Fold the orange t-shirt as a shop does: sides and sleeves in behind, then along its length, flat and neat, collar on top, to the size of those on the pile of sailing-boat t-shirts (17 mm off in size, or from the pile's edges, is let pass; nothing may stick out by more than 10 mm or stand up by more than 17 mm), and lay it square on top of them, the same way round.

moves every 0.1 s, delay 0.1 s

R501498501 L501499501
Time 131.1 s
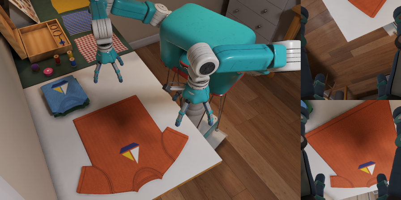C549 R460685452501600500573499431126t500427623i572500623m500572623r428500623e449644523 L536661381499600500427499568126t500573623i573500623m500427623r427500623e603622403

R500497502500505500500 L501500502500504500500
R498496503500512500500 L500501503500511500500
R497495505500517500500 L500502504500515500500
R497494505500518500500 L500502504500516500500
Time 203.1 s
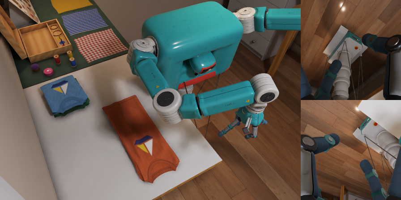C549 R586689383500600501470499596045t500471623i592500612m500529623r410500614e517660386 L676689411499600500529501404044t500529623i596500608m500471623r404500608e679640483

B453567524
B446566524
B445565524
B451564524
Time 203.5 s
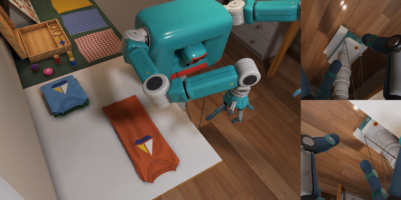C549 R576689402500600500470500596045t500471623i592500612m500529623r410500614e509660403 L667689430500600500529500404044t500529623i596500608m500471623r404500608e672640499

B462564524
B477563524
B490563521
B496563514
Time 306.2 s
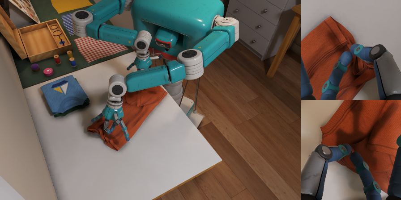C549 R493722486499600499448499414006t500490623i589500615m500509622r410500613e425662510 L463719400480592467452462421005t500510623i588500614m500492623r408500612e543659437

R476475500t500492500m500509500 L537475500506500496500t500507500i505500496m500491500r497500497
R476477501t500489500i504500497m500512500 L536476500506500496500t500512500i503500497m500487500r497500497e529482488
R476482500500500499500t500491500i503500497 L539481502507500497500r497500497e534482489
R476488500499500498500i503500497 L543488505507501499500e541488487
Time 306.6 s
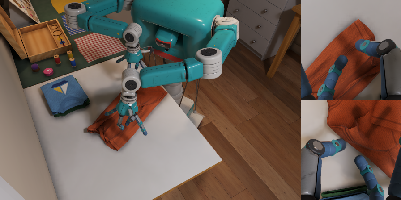C549 R483712486500600500448500414025t500480623i592500613m500518623r403500608e417656518 L479709400485596476451472418024t500519623i595500610m500482623r407500611e557651429

R477493500499500498500i503500497 L544494507507501500500
R478493499498500498500i506500495 L544494507507500500500
R477493499498500497500 L545495507507500500500i500500501
R477493499499500497500 L545495507507501500500
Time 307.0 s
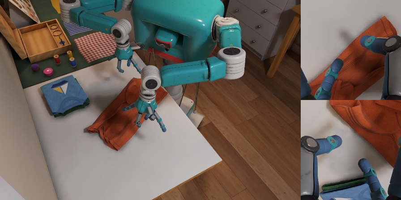C549 R472708485503600498448500414037t500475623i592500612m500525623r403500608e410655527 L498705403486598486450480416038t500526623i596500608m500475623r407500612e576647424

R477493499499500498500i502500498 L545495507507501500500i501500500
R477493499498500498500 L545495506507501500500
R477493500498500497500 L545495507507500500500
R478493500 L544495507507500500500
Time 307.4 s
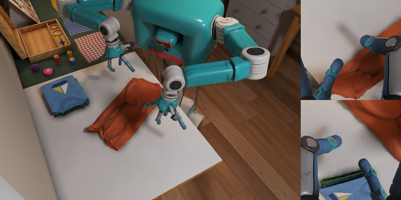C549 R463706484507600496448500414038t500474623i596500609m500525623r403500608e404655536 L515704405485599495449488415038t500526623i596500608m500474623r408500612e595646423

R477493499499500498500 L544494507508501500500
R477493499498500497500 L545495507508501500500
R484495500 L531496505
L513498503502500500500
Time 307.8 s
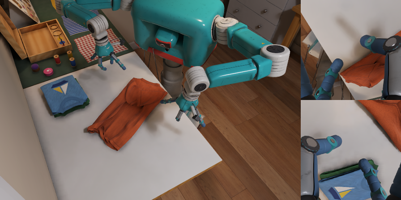C549 R453703484511599494449500414038t500474623i596500609m500525623r403500608e400656544 L534702408485599506449497414038t500526623i596500609m500474623r408500612e613646427

R499499500
hold
hold
hold
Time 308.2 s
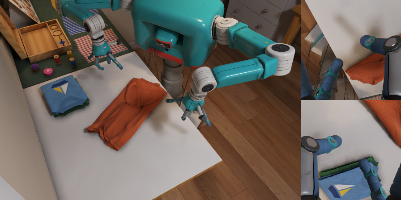C549 R450703484512599493448500414038t500474623i596500608m500525623r403500608e400656546 L540702409485598509449500414038t500526623i596500609m500474623r408500612e616646428

R511503496501497501500e505498488 L485503500499500500500
R520508491501494502500 L468508500498500499500t500499500m500501500
R522509488501492503500 L462511501
R522509489501492503500 L461510502498500499500
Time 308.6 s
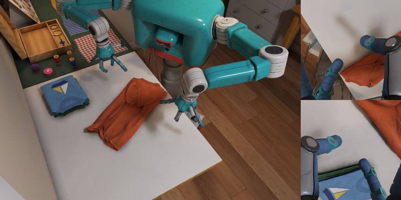C549 R454704482511599494452500412038t500474623i596500608m500525623r403500608e402655541 L533704409486599508449499414038t500526623i596500609m500474623r408500612e610647426

R523509490501492503500 L462509502498500499500e461504493
R523509490501493503500 L463510501498500499500e462502496
R523509489501493503500 L463511501498499499500e461506497
R523509489501492503500 L463510501498499499500e461507499
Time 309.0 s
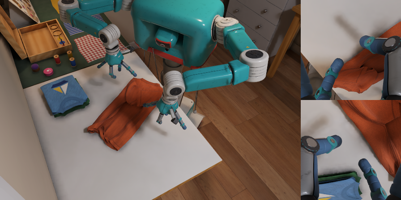C549 R465710476506600497464500407038t500474623i596500608m500525623r403500608e408658529 L514710409488599505449498414036t500525623i596500609m500475623r408500612e593648423

R523509490500492503500 L463509502499500499500
R522509490500492503500 L463509502498500499500t500499500m500501500
R523509489501492503500 L463510501498500499500
R523510489501493503500 L464511501498500499500
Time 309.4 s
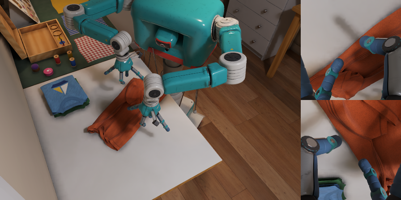C549 R475714471502600499476500403038t500474623i596500608m500525623r403500608e416659519 L498715410490599503449497414036t500525623i596500609m500476623r408500612e575652423

R523514490500493501500 L468515504
R521518491500494500500 L474518507499500499500
R522521491500494500500 L477521507499500499500
R522521490500494500500 L477521507499500499500
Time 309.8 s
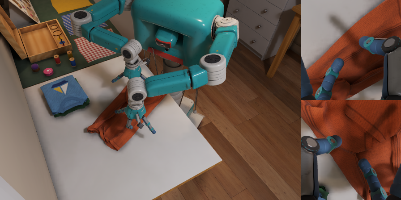C549 R484722467500600500486500401038t500474623i596500608m500525623r403500608e425663511 L485722411492600501449497414035t500524623i596500609m500476623r408500612e560657427

R521522490500494500500 L477521507499500499500
R520519491499494500500 L478519507499500499500
R513511496 L487511505
R504503499
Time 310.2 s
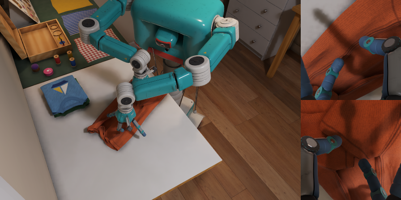C549 R493731462500600500495500400038t500474623i596500608m500525623r403500608e433669505 L475731414494600500449497414034t500524623i596500609m500476623r408500612e548664433

R501499501500500500500
Re500496500
L500499500
hold
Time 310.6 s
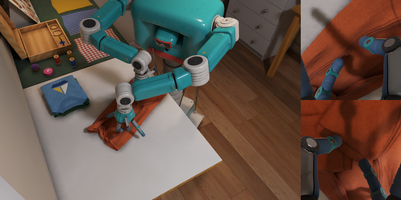C549 R494731462500600500495500400038t500474623i596500608m500525623r403500608e434669504 L475731414494600500449497414034t500524623i596500609m500476623r408500612e547665434

hold
hold
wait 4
R502508501 L501508501
R504516501 L500516501
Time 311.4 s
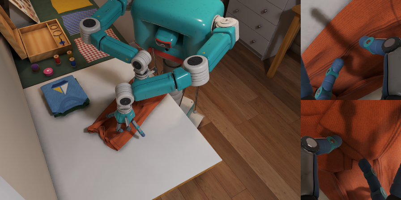C549 R493731462500600500495500400038t500474623i596500608m500525623r403500608e434669504 L475732414493600500449496414034t500524623i596500609m500476623r408500612e546665434

R504515501 L500515501
R502508500 L500507501
R501505501 L501504501
R500505501 L501503501
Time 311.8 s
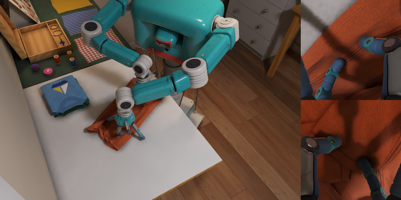C549 R495737462500600500494500400038t500474623i596500608m500525623r403500608e436672504 L475738414494600500449497414034t500524623i596500609m500476623r408500612e546668434

R500503501 Lm500499500
L500500500
hold
hold
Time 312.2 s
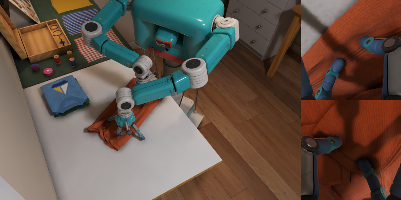C549 R495738463500600500495500400037t500475623i596500608m500525623r403500608e436673504 L475738414494600500449497414034t500524623i596500609m500476623r408500612e545669434

Rt500504500m500497500 Lt500496500m500502501
Rm500496500 Lt500495500m500503501
Rt500504500 Lm500504501
Rt500504500m500496500 Lt500495500m500504500
Rt500504500m500496500 Lt500495500m500505500
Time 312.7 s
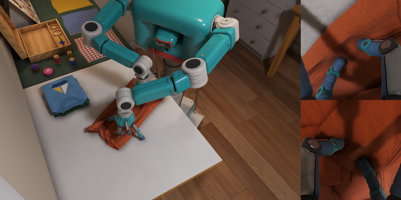C549 R495738463500600500495500400030t500479623i596500608m500522623r403500608e436673504 L475738414494600500449497414027t500520623i596500609m500479623r408500612e545669434

Rm500496500 Lt500495500m500505500
Rt500503501m500496500 Lt500495500
Rt500503501m500495500 Lt500495500m500505500
Rt500503501m500495500 Lt500495500m500505500
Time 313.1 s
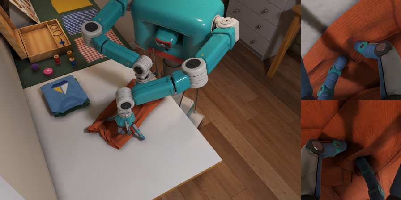C549 R495738463500600500495500400022t500483623i596500608m500519623r403500608e436673504 L475738414494600500449497414018t500514623i596500609m500483623r408500612e545669434

Rt500504500m500495500 Lt500495500m500505500
Rt500504500m500495500 Lt500495500m500506500
Rt500504500m500495500 Lt500494500m500506500
Rt500504501m500494500 Lt500494499m500507499
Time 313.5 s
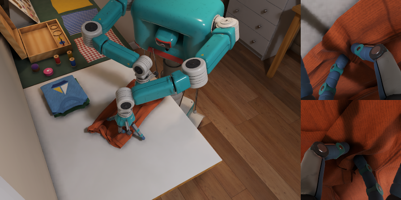C549 R495738463500600500495500400013t500488623i596500608m500514624r403500608e436673504 L475738414493600500449497414009t500509624i596500609m500486624r408500612e545669435

Rt500504500m500494499 Lt500494499m500502499
Rt500504500m500493499 Lt500493499
Rt500505500m500493499 Lt500496498m500507497
Rt500503500m500493499 Lt500494496i499500501m500513495r498500498
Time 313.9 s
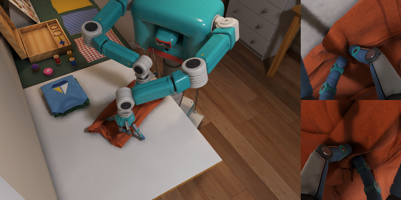C549 R495738463500600500495500400005t500492623i596500608m500510624r403500608e436673504 L475738414493600500449496414005t500505624i596500609m500486624r408500612e545669434

Rt500501499m500496498 L501502501t500492494i496500504m500518492r501500501
Rt500505497i499500501m500489495r501500501 Li493500506r504500503
Rt500509495i495500504m500484491r504500503 Lr505500503
Rt500510495m500484491r507500505 Li494500504r505500503
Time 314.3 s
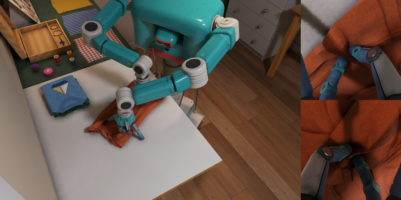C549 R495738462500600500495500400003t500493623i596500609m500509625r404500608e436673504 L475738414493600500449497414004t500506624i593500612m500489624r409500613e546669434

Ri495500504 Li495500504r506500504
Ri495500504r505500504 Lr506500503
Ri495500504r506500504 Li495500503r506500503
Ri494500504 Li497500502r505500503
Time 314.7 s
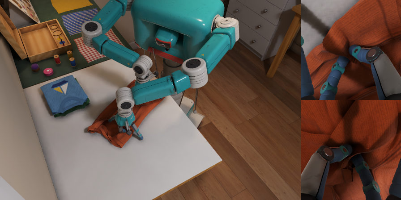C549 R495738463500600500495500400002t500493623i590500614m500509624r411500614e436673504 L475738414493600500449497414004t500506624i586500617m500489624r417500618e546669434

Ri494500504r506500504 Lr506500503
Ri494500504r506500503 Li498500501
Ri494500503r506500503
Ri494500503r506500503
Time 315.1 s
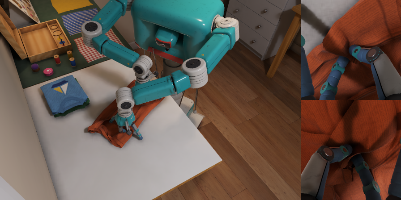C549 R495738463500600500495500400002t500493623i584500618m500509624r418500618e436673504 L475738414493600500449497414004t500506624i583500619m500489624r423500621e546669434

Rr504500502 Li498500501
Ri495500503r504500502 Li498500501
R499501501 L500500500i498500501
R498495502i496500502 L499496501i498500501
R497489502i498500501r502500501 L498491502i498500501
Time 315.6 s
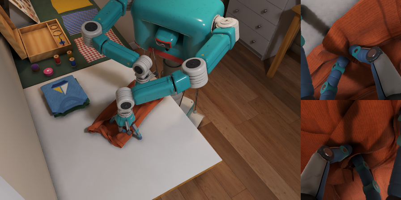C549 R495738463500600500495500400002t500493623i578500621m500509624r423500621e436673504 L475738414493600500449497414003t500506624i580500620m500489624r424500622e545669434

R496484503 L498486503i498500501
R496483504i499500500 L497485503
R493489505 L495490504
R488496507 L492496506i499500500
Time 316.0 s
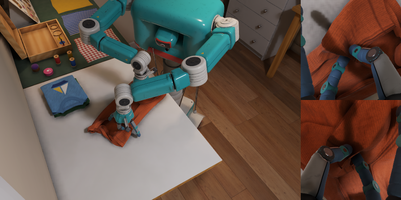C549 R493732464500600500495500400002t500493623i575500622m500509624r425500622e433670505 L473733415493600500449497414003t500506624i578500621m500489624r424500622e545666435

R486499508 L490499506
R487499509 L490499507i499500500
R488499509 L491498507i498500501
R487499508 L491498507
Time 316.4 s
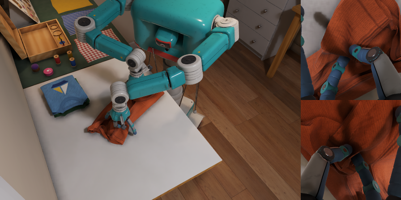C549 R487732467500600500495500400002t500493623i575500622m500509624r425500622e428669508 L469733417493600500449497414003t500506624i577500621m500489624r424500622e541667438

R486499508 L490499507
R487499508 L491499506
R493498505 L495499504
R498498502
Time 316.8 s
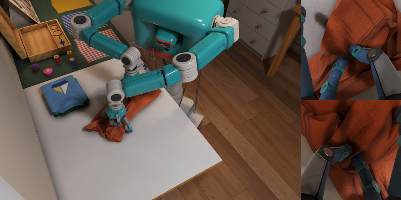C549 R481732470500600500495500400002t500493623i575500622m500509624r425500622e423669512 L465733420494600500449497414003t500506624i575500622m500489624r424500622e537668441

hold
hold
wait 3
L500499500
hold
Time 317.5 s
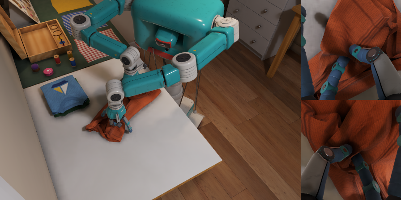C549 R481732470500600500495500400002t500493623i575500622m500509624r425500622e422669513 L465733420493600500449496414003t500506624i575500622m500489624r424500622e536668442

hold
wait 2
L508499496
L516500490
L520501487
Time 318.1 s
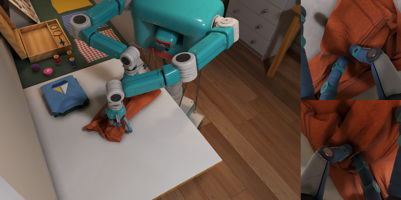C549 R481732470500600500495500400002t500493623i575500622m500509624r425500622e422669513 L465733420493600500449496414003t500506624i575500622m500489624r424500622e537668441

L519501489
L514502491
L510502492
L508503493
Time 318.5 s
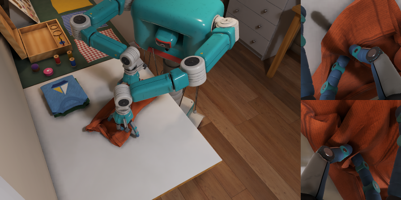C549 R481732470500600500495500400002t500493623i575500622m500509624r425500622e422669513 L473734414493600500449497414003t500506624i575500622m500489624r424500622e544667435

L508503493
L505504496
L502504499
hold
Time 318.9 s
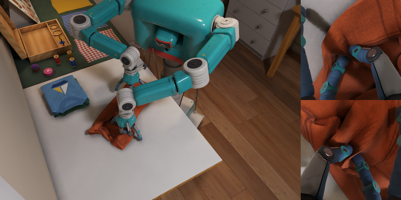C549 R481732470500600500495500400002t500494623i575500622m500509625r425500622e422669513 L476737411493600500449497414003t500506624i575500622m500489624r424500622e547668434

L500499500
hold
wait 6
L500499500499500500500t500498497i505500498m500507495r496500498
Lt500515500i512500494m500490499r487500493
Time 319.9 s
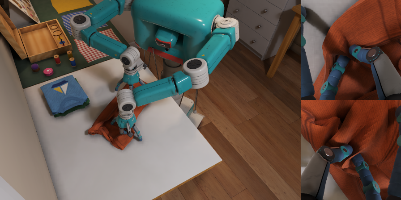C549 R481732470500600500495500400002t500494623i575500622m500509625r425500622e422669513 L476737411494600500449497414003t500506624i575500622m500489624r424500622e546669434

Lt500525499i519500487m500478499r486500492
L500498500499500501500t500527500m500476500r489500493
Lm500479499r490500492
Lt500508500i507500494m500490500r492500493
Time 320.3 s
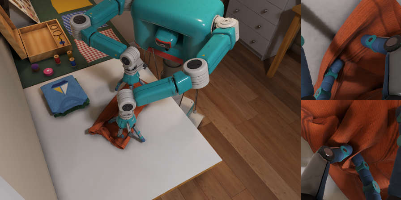C549 R481732470500600500495500400002t500494623i575500622m500509625r425500622e422669513 L476737411493600499449495414046t500530623i591500613m500471623r411500614e547668434

Lm500497500r494500495
L499499500i506500495
L500497500499500500500i503500497
L501489500i501500499
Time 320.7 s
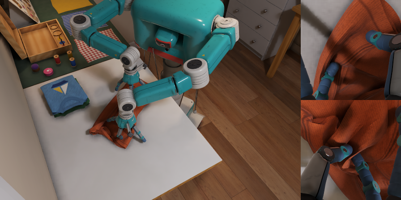C549 R481732470500600500495500400002t500494623i575500622m500509625r425500622e422669513 L476737411493600499449495414057t500535623i596500609m500465623r404500608e547668434

L502479500
L503475500
L505475499t500499500m500501500
L517478497502500502500
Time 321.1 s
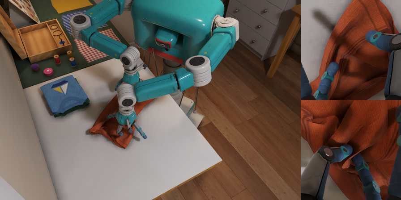C549 R481732470500600500495500400002t500494623i575500622m500509625r425500622e422669513 L477729410493600498449494414057t500535623i596500608m500465623r404500608e548664433

L532481494503500503500
L539482492503500503500t500495499i498500501m500506499r502500502
L538482493503500503500t500499500i499500500m500501500r500500501
L538483493504500502500t500495499i499500501m500506499r501500501
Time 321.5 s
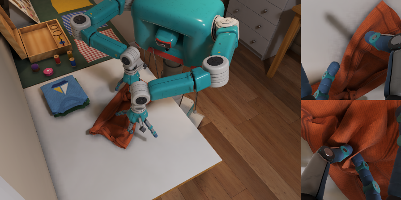C549 R481732470500600500495500400002t500494623i575500622m500509625r425500622e422669513 L490721407489599502449496414051t500532623i595500609m500468623r404500609e562658426

L539483492504500502500t500499500i502500499m500501500r499500500
L538483493503501503500t500501500m500499500
L538482493503501503500t500502501m500499501
L539482493503500503500
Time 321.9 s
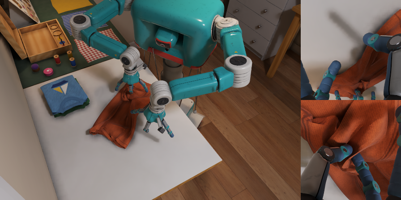C549 R481732470500600500495500400002t500494623i575500622m500509625r425500622e422669513 L506715404485599507449498414049t500531623i597500608m500469623r405500609e580655422

L536484493503500502500
L523490496502500501500
hold
L500498501
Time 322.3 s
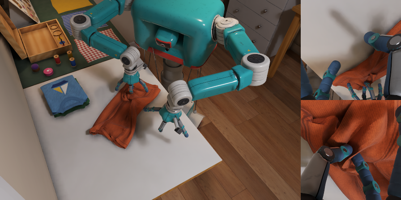C549 R481732470500600500495500400002t500494623i575500622m500509625r425500622e422669513 L518710402482598510449499414050t500532624i597500608m500469623r404500608e595652422

hold
R502497500
R505492499
R508487496
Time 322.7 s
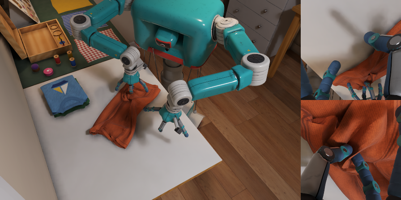C549 R481731470500600500495500400002t500494623i575500622m500509625r425500622e422669513 L518710402482598510449500414050t500532624i596500608m500469623r404500608e595652422

R509484495
R510483495
R510483495e508488494
R509484496
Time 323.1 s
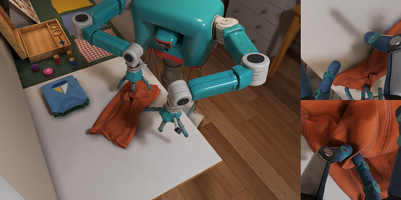C549 R485725468500600500495500400002t500494623i575500622m500509625r425500622e425666510 L518710402482598510449500414050t500532624i596500608m500469623r404500608e595652422

R506490498
R502496500
hold
hold
hold
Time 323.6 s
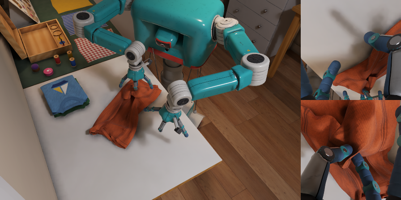C549 R487722467500600500495500400002t500494623i575500622m500509625r425500622e428663509 L518710402482598510449500414050t500532624i596500608m500469623r404500608e595652422

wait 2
R502504499
R503510498
R504513497
R503513498
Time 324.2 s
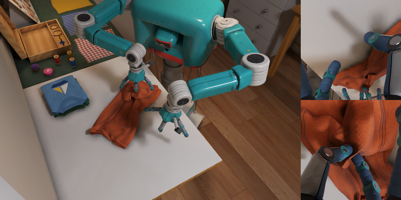C549 R488725466500600500495500400002t500494623i575500622m500509625r425500622e428665508 L518710402482598510449500414050t500532624i596500608m500469623r404500608e595652422

R502512499
R500509500
R499508501
R498509501
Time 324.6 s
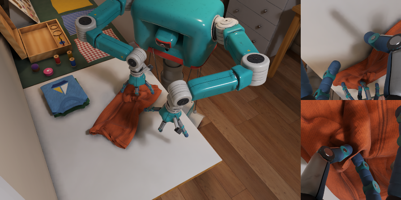C549 R488730465500600500495500400002t500494623i575500622m500509625r425500622e429668507 L518710402482598510449500414050t500532624i596500608m500469623r404500608e595652422

R495507503
R491504505
R489502506
R489502506
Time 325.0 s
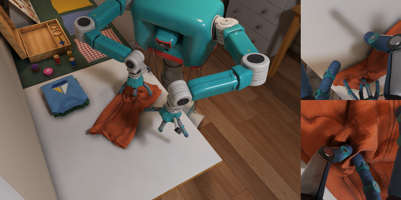C549 R486733466500600500495500400002t500494623i575500622m500509625r425500622e428670509 L518710402482598510449500414050t500532624i596500608m500469623r404500608e595652422

R489502506
R490502505
R494501503
hold
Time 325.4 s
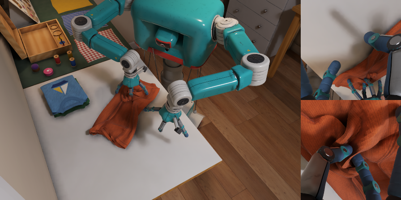C549 R481735468500600500494500400002t500494623i575500622m500509624r425500622e423671512 L518710402482598510449500414050t500532624i596500608m500469623r404500608e595652422

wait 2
Rt500507496i503500499m500487492r498500499
Rt500496499i510500495m500499497r491500496
Rt500484500i515500491m500513499r484500491
Rt500480500i517500488m500518499r485500491
Rt500483500i513500491m500519500r487500491
